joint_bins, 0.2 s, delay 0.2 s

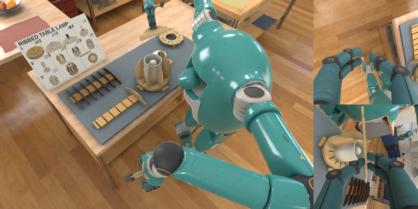R joints -49 77 55 100 -28 97 98, 200 -437 288, 5 88 -46, 27 44 86, 0, tips 0 -8 145, 12 8 147, -12 8 146. L joints 96 100 -74 114 111 -75 132, 428 338 295, 21 -20 -96, 10 -97 22, 13, tips 0 16 146, 12 -15 147, -12 -14 147. Torso joints 474. Base. Camera 458 537 953, -17 -56 -81, -97 26 2

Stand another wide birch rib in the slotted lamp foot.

129 142 85 112 155 120 163 0 128 128 128 128 128 128 128 128 128 129 128 128 128 128 128 128 26 128 128 128 128 128 128 128 128 128 127 128 128 128
